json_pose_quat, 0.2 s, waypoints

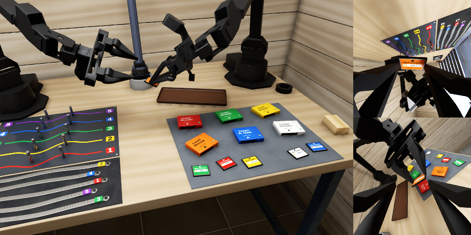R 338 -45 1015, 10 92 -38, 77 -31 -56, 56. L 352 13 985, -22 -81 -54, 92 -36 17, 42. Camera 973 -65 1261, -82 18 -55, 23 97 -2
{"right": {"position": [0.338, -0.045, 1.015], "rotation": [0.485, -0.762, -0.328, -0.277], "gripper": 0.056}, "left": {"position": [0.352, 0.013, 0.985], "rotation": [0.329, 0.749, 0.458, -0.348], "gripper": 0.042}}

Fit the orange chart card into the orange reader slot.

{"right": {"position": [0.338, -0.044, 1.015]}, "left": {"position": [0.352, 0.013, 0.984], "rotation": [0.328, 0.751, 0.456, -0.347], "gripper": 0.032}}
